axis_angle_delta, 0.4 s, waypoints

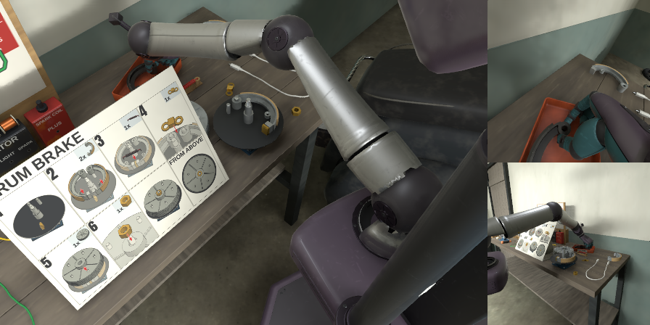R 789 215 28, 26 26 -93, 55 -83 -8, 9, tips 17 30 124, 17 62 125, 7 45 63, -10 43 56, -22 42 51. Base. Camera -120 406 843, 50 -26 -82, -47 -89 0

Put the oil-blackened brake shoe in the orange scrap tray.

position: 0.0 0.0 0.6; rotation: 0.91 -0.41 -0.02 0.4; gripper: 1.7; thumb: 0.0 -0.9 -0.1; index: 0.0 0.8 0.0; middle: 0.0 0.0 0.1; ring: 0.0 -0.1 0.0; little: 0.1 -0.1 0.0
base: 0.0 0.0 0.0
